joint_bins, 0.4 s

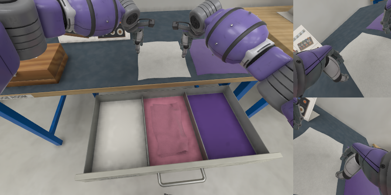R joints 98 18 -63 60 41 -67 40, 715 -110 905, 0 0 -100, 100 -2 0, 45, tips 15 17 125, 21 76 125, 4 77 125, -13 77 122. L joints 119 19 -107 57 72 -48 50, 720 98 908, 0 0 -100, -100 2 0, 44, tips 15 -17 124, 21 -77 125, 4 -76 125, -12 -77 122. Torso joints 408. Base. Head 6 54. Camera 167 6 1278, 58 6 -81, 10 -99 0

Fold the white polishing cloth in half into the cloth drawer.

128 128 128 129 128 128 128 118 128 128 128 128 128 128 128 128 128 128 128 128 128 129 128 129 128 128 129 118 128 128 128 128 128 128 128 128 128 128 128 128 128 145 79 144 128 128
